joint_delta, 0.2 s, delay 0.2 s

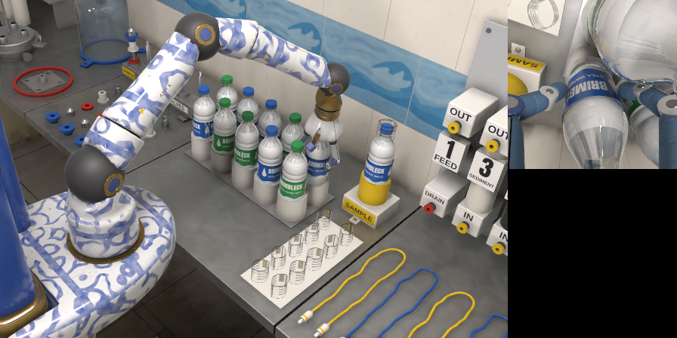R joints -9 51 -39 79 43 63 -120, 613 -107 142, 8 12 -99, 16 98 13, 66, tips 0 -39 146, 35 21 147, -37 21 147. Torso joints 580. Base. Camera -341 -814 1027, 56 55 -62, 72 -69 4

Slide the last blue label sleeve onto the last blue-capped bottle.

R499479493481479534517509t500494500i505503500m495503500 B500500500
